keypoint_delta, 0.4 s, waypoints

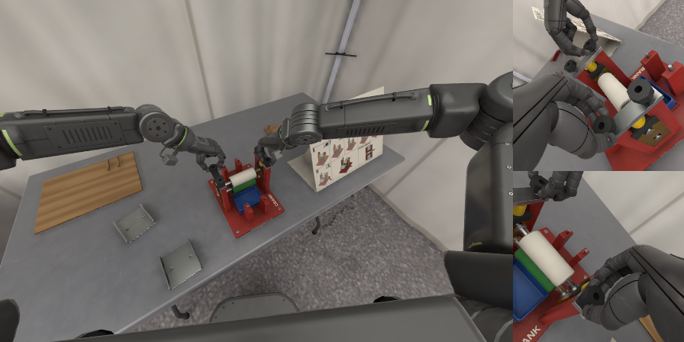R 36 403 380, 2 100 -1, -66 2 75, 18, tips 11 24 104, 19 55 105, 5 55 104, -8 34 50, -18 33 45. L -132 403 351, -2 100 -1, -91 -2 -42, 18, tips 14 -24 104, 20 -55 105, 5 -55 105, -8 -33 50, -18 -33 45. Base. Camera 1333, 0 77 64, 100 0 0

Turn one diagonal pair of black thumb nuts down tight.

R501499501466501506527500493t504516495i500492498m500492497r500501498l500501499 L499500499519500528490499471t499488496i499507498m500504498r499499498l500499498 B500500500
